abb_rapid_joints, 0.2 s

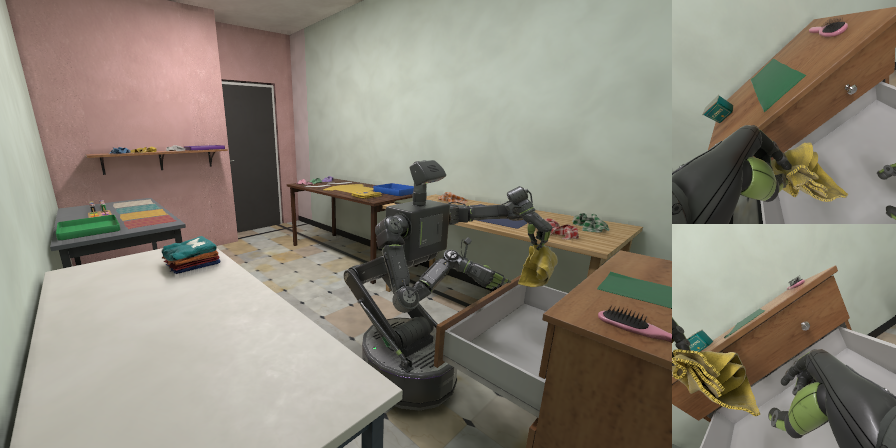R joints 39 20 -72 129 -20 -82 138, 433 67 773, 50 79 -35, 85 -53 2, 21, tips 15 22 124, 15 72 125, 7 43 74, -9 41 66, -22 39 59. L joints 95 45 -66 111 68 -99 62, 493 175 906, 1 1 -100, -100 -3 -1, 0, tips 5 -41 122, 17 -54 125, 7 -45 63, -10 -43 56, -22 -42 51. Torso joints 191. Base. Camera 1049 -1215 1370, -79 55 -27, 58 81 -2
T_ROB_R: MoveAbsJ [39.2,19.9,-72.1,129.0,-20.0,-81.6,138.0], vmax, fine, tool0;
T_ROB_R: g_MoveTo 21.1;
T_ROB_R: Set_thumb [14.7,21.7,124.3];
T_ROB_R: Set_index [15.4,72.4,125.0];
T_ROB_R: Set_middle [6.5,43.2,73.8];
T_ROB_R: Set_ring [-9.5,40.6,66.4];
T_ROB_R: Set_little [-21.5,39.5,59.5];
T_ROB_L: MoveAbsJ [95.2,44.5,-66.5,111.3,67.8,-98.9,61.7], vmax, fine, tool0;
T_ROB_L: g_MoveTo 0.0;
T_ROB_L: Set_thumb [4.6,-40.7,122.4];
T_ROB_L: Set_index [17.4,-54.2,124.6];
T_ROB_L: Set_middle [6.9,-44.7,63.1];
T_ROB_L: Set_ring [-10.3,-42.7,56.2];
T_ROB_L: Set_little [-21.8,-41.7,51.2];
Set_torso [190.9];
Set_base [0.0,0.0,0.0];

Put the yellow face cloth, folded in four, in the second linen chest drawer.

T_ROB_R: MoveAbsJ [37.2,11.1,-74.1,125.0,-28.9,-91.4,138.3], vmax, fine, tool0;
T_ROB_R: g_MoveTo 21.3;
T_ROB_R: Set_thumb [14.9,21.4,124.4];
T_ROB_R: Set_middle [6.5,43.3,73.5];
T_ROB_R: Set_ring [-9.5,40.7,66.5];
T_ROB_R: Set_little [-21.2,39.5,58.6];
T_ROB_L: MoveAbsJ [95.2,44.6,-66.5,111.3,67.8,-98.9,61.6], vmax, fine, tool0;
T_ROB_L: Set_thumb [19.6,-76.5,103.4];
T_ROB_L: Set_index [23.3,-21.6,104.6];
T_ROB_L: Set_middle [6.9,-44.5,63.4];
T_ROB_L: Set_ring [-10.1,-42.6,56.3];
T_ROB_L: Set_little [-21.2,-41.7,51.8];
